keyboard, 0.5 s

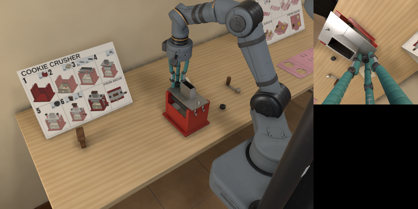R 81 708 923, 0 100 0, -90 0 -44, 26. Base. Camera 872, -1 67 74, 100 1 0

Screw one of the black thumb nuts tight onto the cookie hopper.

> w1 e60 x2
